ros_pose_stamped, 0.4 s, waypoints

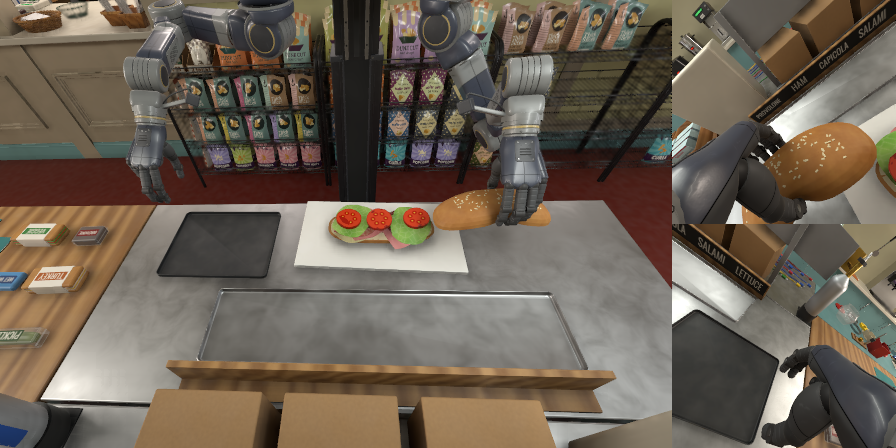R 401 -435 155, -1 0 -100, 100 -9 -1, 71, tips 15 4 124, 24 89 125, 7 89 125, -10 40 66, -21 39 59. L 472 286 156, 0 0 -100, -100 1 0, 69, tips 16 -5 124, 21 -90 125, 4 -88 125, -13 -84 122, -27 -85 109. Base. Camera 941 6 617, -67 -7 -74, -5 100 -5
right_pose: {position: {x: 0.4009, y: -0.4347, z: 0.1551}, orientation: {x: -0.737, y: -0.675, z: 0.002, w: 0.002}}
right_gripper: {position: 0.0705}
right_thumb: {thumb_x: 0.0148, thumb_y: 0.0039, thumb_z: 0.1243}
right_index: {index_x: 0.0238, index_y: 0.0894, index_z: 0.1255}
right_middle: {middle_x: 0.0065, middle_y: 0.0895, middle_z: 0.1255}
right_ring: {ring_x: -0.0097, ring_y: 0.0403, ring_z: 0.0661}
right_little: {little_x: -0.0212, little_y: 0.0393, little_z: 0.0594}
left_pose: {position: {x: 0.4722, y: 0.2861, z: 0.1563}, orientation: {x: 0.705, y: -0.709, z: 0.002, w: 0.001}}
left_gripper: {position: 0.0694}
left_thumb: {thumb_x: 0.0156, thumb_y: -0.0046, thumb_z: 0.1242}
left_index: {index_x: 0.0206, index_y: -0.0898, index_z: 0.1250}
left_middle: {middle_x: 0.0041, middle_y: -0.0882, middle_z: 0.1254}
left_ring: {ring_x: -0.0126, ring_y: -0.0843, ring_z: 0.1215}
left_little: {little_x: -0.0274, little_y: -0.0851, little_z: 0.1092}
base: {forward: 0.0000, left: 0.0000, turn_left: 0.000}

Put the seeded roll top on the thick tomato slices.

right_pose: {position: {x: 0.4009, y: -0.4350, z: 0.1549}, orientation: {x: -0.737, y: -0.675, z: 0.002, w: 0.002}}
right_gripper: {position: 0.0709}
right_thumb: {thumb_x: 0.0149, thumb_y: 0.0044, thumb_z: 0.1243}
right_middle: {middle_x: 0.0065, middle_y: 0.0896, middle_z: 0.1255}
right_ring: {ring_x: -0.0098, ring_y: 0.0404, ring_z: 0.0654}
right_little: {little_x: -0.0207, little_y: 0.0393, little_z: 0.0589}
left_pose: {position: {x: 0.4510, y: 0.1901, z: 0.1561}, orientation: {x: 0.704, y: -0.710, z: 0.002, w: 0.003}}
left_gripper: {position: 0.0667}
left_thumb: {thumb_x: 0.0151, thumb_y: -0.0074, thumb_z: 0.1247}
left_index: {index_x: 0.0206, index_y: -0.0887, index_z: 0.1255}
left_middle: {middle_x: 0.0041, middle_y: -0.0876, middle_z: 0.1253}
left_ring: {ring_x: -0.0126, ring_y: -0.0834, ring_z: 0.1214}
left_little: {little_x: -0.0274, little_y: -0.0859, little_z: 0.1091}
base: {forward: 0.0000, left: -0.0001, turn_left: 0.000}
